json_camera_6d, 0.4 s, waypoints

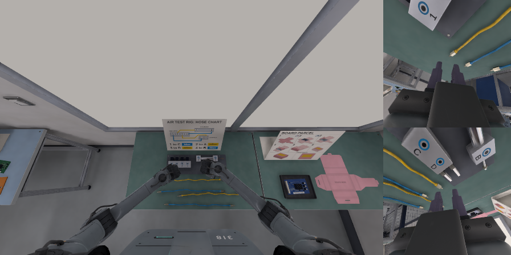R 179 314 893, 45 42 79, 43 -87 22, 24. L -197 340 883, -45 43 78, 44 87 -22, 24. Base. Head 0 69. Camera 1046, 0 -36 -93
{"right": {"position": [0.179, 0.314, 0.893], "rotation": [-0.780, -0.245, 0.576, 0.434, -0.874, 0.217], "gripper": 0.024}, "left": {"position": [-0.197, 0.340, 0.883], "rotation": [0.775, -0.250, 0.581, 0.443, 0.870, -0.217], "gripper": 0.024}, "base": [0.000, 0.000, 0.000], "head": [0.000, 1.200]}

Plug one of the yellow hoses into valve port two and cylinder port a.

{"right": {"position": [0.227, 0.368, 0.936], "rotation": [-0.798, 0.230, 0.557, -0.015, -0.932, 0.362], "gripper": 0.024}, "left": {"position": [-0.179, 0.372, 0.933], "rotation": [0.798, 0.217, 0.562, -0.001, 0.934, -0.359], "gripper": 0.024}, "base": [0.000, 0.000, 0.000], "head": [0.002, 1.200]}
